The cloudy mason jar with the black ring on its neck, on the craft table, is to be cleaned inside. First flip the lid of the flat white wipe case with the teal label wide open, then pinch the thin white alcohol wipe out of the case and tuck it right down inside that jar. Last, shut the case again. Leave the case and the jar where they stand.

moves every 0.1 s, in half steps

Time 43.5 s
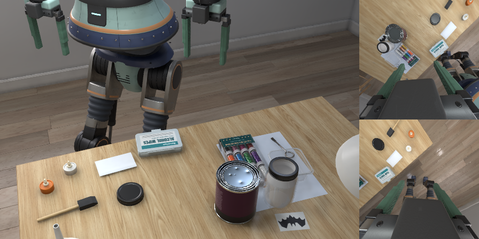C538 R412636500500600501410500545080e360592544 L513624467500600500411500545080e552574525

hold
R500504500 L500506500
R500518500e500518500 L500518500e500518500
R500534500e500536500 L500534500e500534500
R500546500e500544500 L500546500e500544500
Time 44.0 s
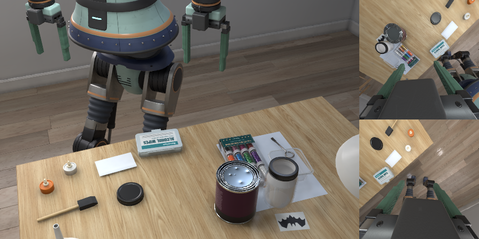C538 R412641500500600501410500545080e360596544 L513630467500600500411500545080e552578525

R500550500e498546499 L500550500e503548499
R500546500e498544499 L500546500e503544499
R500538500e500538500 L500538500e500536500
R500536500e500536500 L500536500e500536500
R500536500e500536500 L500536500e500536500
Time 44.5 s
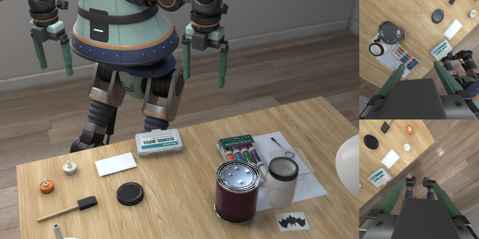C538 R412653500500600501410500545080e359607544 L513641467500600500411500545080e553589525

R500530500e502532501 L500530500e497532501
R500516500e502522501 L500516500e497522503
hold
hold
hold
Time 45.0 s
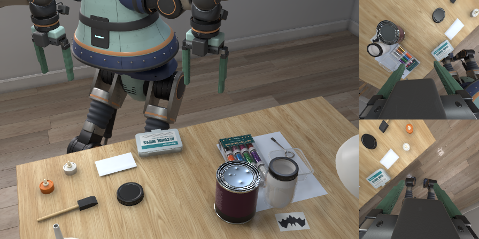C538 R412656500500600501410500545080e360612544 L513644467500600500410500545080e552594525

hold
R514512502496492500496e499494502 L509514500499492502496
R531524505489484499487e498488504 L519528498498482505486
R549536509484474497500 L526548496499472508500
R560544512479466497489 L528564497498466510483
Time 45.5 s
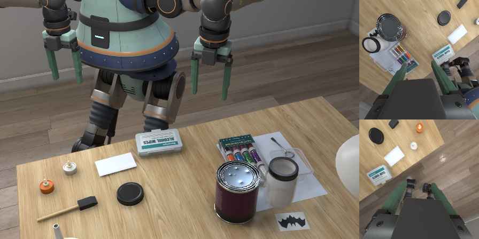C538 R420662501502600492405504531063e360611545 L517652466496600499405497530061e556601527

R573554513474460495500 L513584500498462514500e527546523
R583560516471456496488 L497602501499458517483e516512527
R587564517469454495500 L479606503502460519500e507502514
R587566516469454495489 L458604505504466520485e504516500
R586564515471454496500 L440594506502474519500
